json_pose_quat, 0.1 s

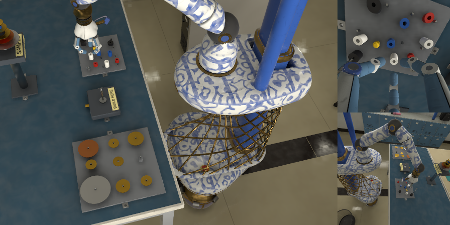R 524 -228 864, 1 0 -100, 24 97 0, 31, tips 0 -27 147, 19 11 147, -19 11 147. Base. Camera 525 939 2028, -17 -55 -82, -97 25 3
{"arm": {"position": [0.524, -0.228, 0.864], "rotation": [0.003, 0.120, 0.993, 0.001], "gripper": 0.031, "thumb": [0.000, -0.027, 0.147], "index": [0.019, 0.011, 0.147], "middle": [-0.019, 0.011, 0.147]}, "base": [0.000, 0.000, 0.000]}

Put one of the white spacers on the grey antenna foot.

{"arm": {"position": [0.523, -0.228, 0.862], "rotation": [0.004, 0.120, 0.993, 0.000], "gripper": 0.022, "thumb": [0.000, -0.024, 0.147], "index": [0.018, 0.011, 0.147], "middle": [-0.018, 0.011, 0.147]}}
